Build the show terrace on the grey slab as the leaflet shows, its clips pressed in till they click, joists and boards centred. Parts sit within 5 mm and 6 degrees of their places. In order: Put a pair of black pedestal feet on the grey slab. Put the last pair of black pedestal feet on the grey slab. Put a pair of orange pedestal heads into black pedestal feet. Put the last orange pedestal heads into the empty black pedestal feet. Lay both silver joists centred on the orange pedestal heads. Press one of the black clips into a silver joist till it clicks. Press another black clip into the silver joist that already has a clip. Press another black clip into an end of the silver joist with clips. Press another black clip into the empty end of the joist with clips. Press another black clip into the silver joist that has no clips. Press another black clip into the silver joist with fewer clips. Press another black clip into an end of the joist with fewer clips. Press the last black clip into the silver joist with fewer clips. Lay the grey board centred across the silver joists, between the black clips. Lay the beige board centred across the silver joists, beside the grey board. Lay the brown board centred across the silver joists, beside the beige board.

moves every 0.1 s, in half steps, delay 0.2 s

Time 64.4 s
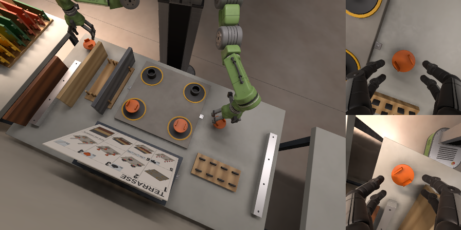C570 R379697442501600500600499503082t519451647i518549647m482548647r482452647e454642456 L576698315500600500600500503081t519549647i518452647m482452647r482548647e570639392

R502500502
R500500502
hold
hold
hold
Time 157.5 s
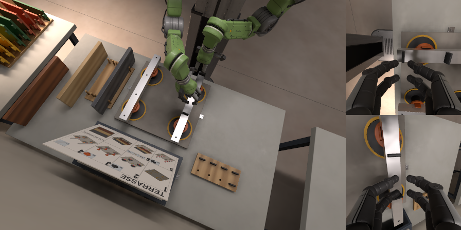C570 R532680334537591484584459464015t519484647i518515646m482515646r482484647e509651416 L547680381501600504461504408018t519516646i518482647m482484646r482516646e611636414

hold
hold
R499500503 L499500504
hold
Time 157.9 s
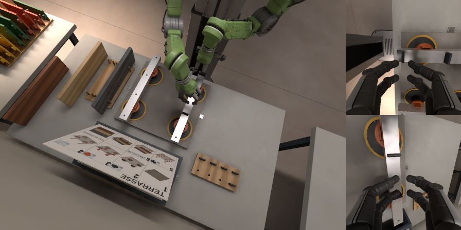C570 R532680334538591484584459464014t519485646i518515646m482515646r482484647e509651416 L547680380501600504461504408018t519517646i518483646m482483646r482517647e611636414

hold
hold
B501502497
B504507486
B508514472
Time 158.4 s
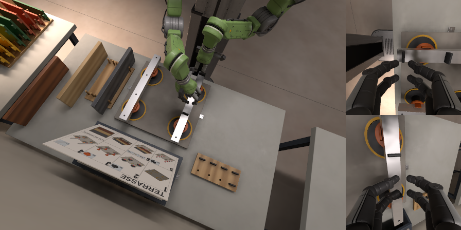C570 R532680334538591484584459464014t519485646i518515646m482515646r482484647e509651416 L546680381501600504461504408018t519517646i518483646m482483646r482517647e611636414

B513520458
L505500496 B517526446
B520531437
B522534431
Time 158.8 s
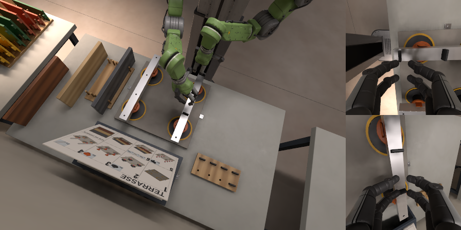C570 R526680332536591480580459456014t519485646i518515646m482515646r482484647e511651414 L544680377502600504452504412018t519517646i518483646m482483646r482517647e613636400

B524535429
B524534429
B522532432
L498500504 B519529439
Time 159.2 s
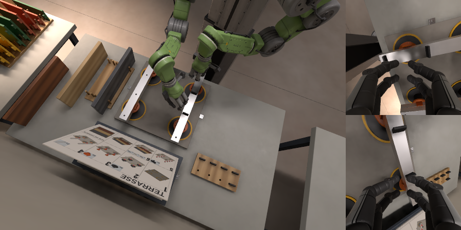C570 R514680326531591474571459442014t519485646i518515646m482515646r482484647e514651411 L541680367502600504437504423018t519517646i518483646m482483646r482517647e612636381

B516525448
B512519460
B508512474
hold
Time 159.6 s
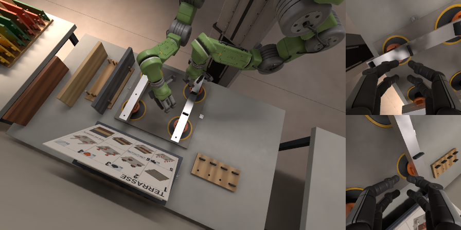C570 R500680323526591469559459430014t519485646i518515646m482515646r482484647e516651408 L534680359503600504424505436018t519517646i518483646m482483646r482517647e607636360

hold
hold
hold
hold
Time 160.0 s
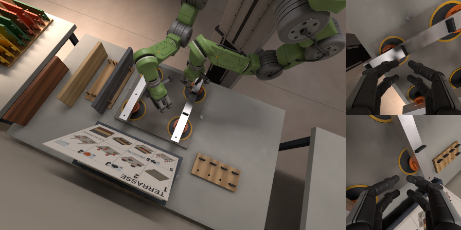C570 R497680324525591468555459427014t519485646i518515646m482515646r482484647e517651407 L533680357503600503421504439018t519517646i518483646m482483646r482517647e605635354

hold
R485500519503502503500 L496498469500498500500
R468498546504502504500 L491498439500494500500
R453496568507504504500 L487498420499492501500
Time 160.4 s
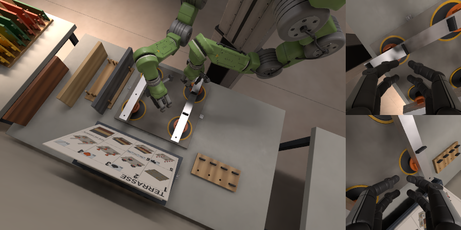C570 R497680324525591468556459428014t519485646i518515646m482515646r482484647e517651407 L533680358503600503421504439018t519517646i518483646m482483646r482517647e605636355

R445496580509504505500 L486498407497490500500
R441498584510504507500 L485498399497490500500
R439498583510504507500 L488500393497488500500
R440498581510504507500 L492500391499488501500
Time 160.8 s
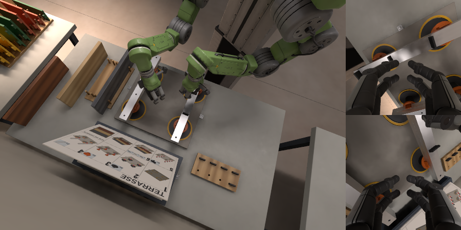C570 R487680337521593471555464424014t519485646i518515646m482515646r482484647e516651412 L530680341503600504424505435018t519517646i518483646m482483646r482517647e600637357

R439498583510504507500e499494513 L498498391496490502500e460492479
R441498584510504507500e493500507 L505498392496490502500e462490473
R439496583512504508500 L509498394496488502500
R439498583512504508500 L515498393496488502500
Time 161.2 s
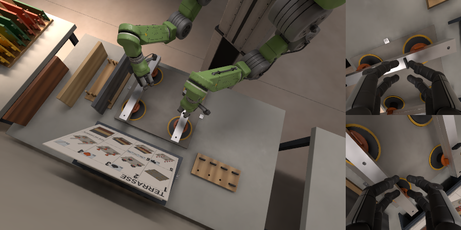C570 R472680357515596478554473420014t519485646i518515646m482515646r482484647e515650419 L528680314502600504431504428018t519517646i518483646m482483646r482517647e588636352

R441498584510506507500 L522498395497488500500
R441498584511506505500 L533498397497488500500
R439496583513504507500 L542498400496488502500
R439496583512504508500 L548500402496488502500
